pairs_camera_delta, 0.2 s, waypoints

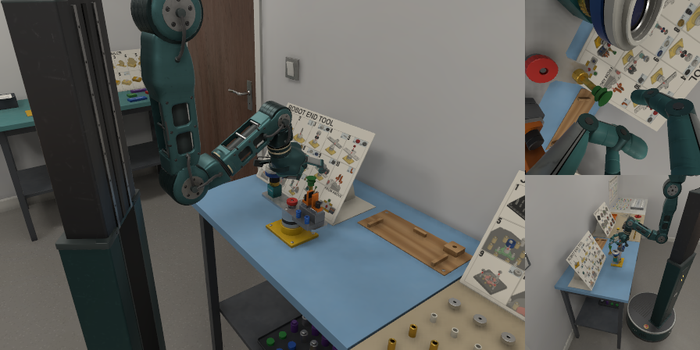R 130 -9 1142, 58 29 76, 46 -89 -2, 52, tips 0 30 106, 32 18 152, -32 18 153. Base. Camera 1529, -2 -90 -44

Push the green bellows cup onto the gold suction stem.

position x=-14 y=-41 z=-28 rotation rx=+2.7 ry=+2.0 rz=-3.2 grip=+1 thumb thumb_x=+0 thumb_y=+0 thumb_z=+0 index index_x=+0 index_y=+0 index_z=+1 middle middle_x=+0 middle_y=+0 middle_z=+0 | base forward=+0 left=+0 turn_left=+0.0
